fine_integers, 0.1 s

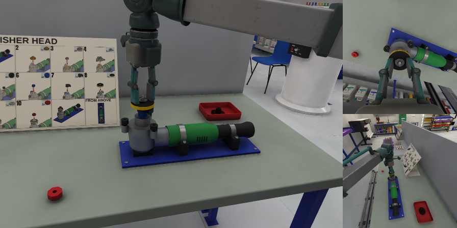R 762 -562 176, 0 0 -100, -92 -39 0, 33. Base. Camera 846 -4 403, -25 -86 -44, -97 25 7
76214,-56213,17611,26175,-17327,25,3276,0,0,0

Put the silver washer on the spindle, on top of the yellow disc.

77578,-55377,20711,27254,-15578,28,3783,-18,0,0
